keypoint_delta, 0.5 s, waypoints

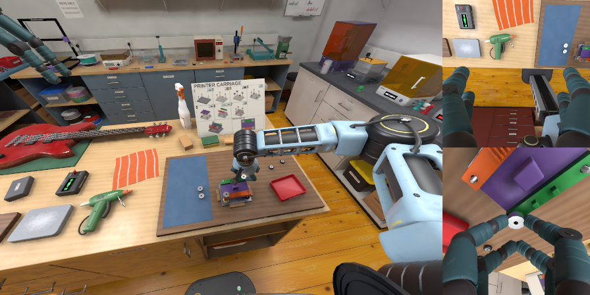R 98 497 348, 15 96 25, -86 0 50, 14, tips 19 -15 130, 19 15 131, -19 6 127, -19 -6 127. L -372 97 282, 0 100 0, 98 0 17, 112, tips 19 66 131, 19 -66 131, -19 -66 131, -19 66 131. Base. Head -10 45. Camera 1449, 0 71 70, 100 0 0

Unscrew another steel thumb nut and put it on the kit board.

R502499500483501511506501493t500506498i501489496m500495498r500505498 L500500500499500501499500501 B500500500
